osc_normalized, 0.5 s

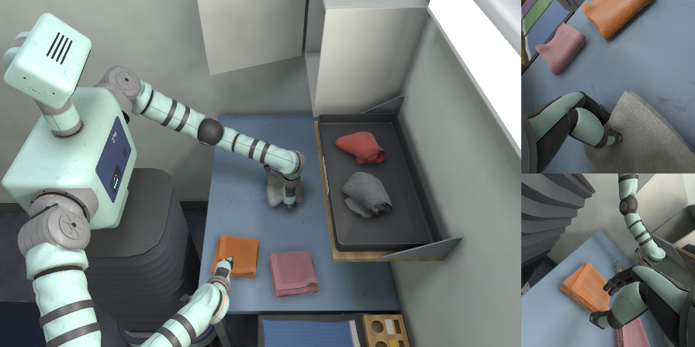R 340 -177 102, 4 20 -98, 18 96 21, 40, tips 13 13 104, 17 65 105, 4 66 105. L 531 151 18, -5 46 -89, -11 88 46, 7, tips 12 -24 105, 17 -44 105, 6 -44 106. Base. Camera 468 -588 1072, -2 63 -77, 100 1 -2

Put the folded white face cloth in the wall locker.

[0.000, 0.000, 0.000, 0.000, 0.000, 0.000, 0.01, 0.000, 0.000, 0.000, 0.000, 0.000, 0.000, 0.000, 0.000, 0.000, 0.001, 0.000, 0.043, 0.000, 0.000, 0.000, 1.00, 0.000, 0.000, 0.000, 0.000, 0.000, 0.000, -0.001, 0.006, -0.004, 0.000, 0.000, 0.000]
